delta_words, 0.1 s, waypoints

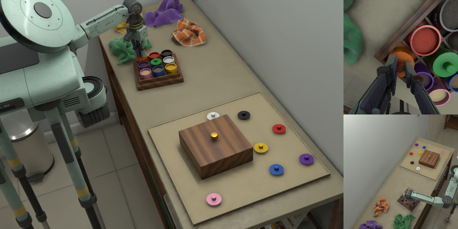R -286 1199 1839, 0 100 0, 82 0 -58, 13. Base. Camera 1290, -8 65 75, 99 12 0

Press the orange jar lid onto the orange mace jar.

R right 0 ccw 1 close 13 B500500500
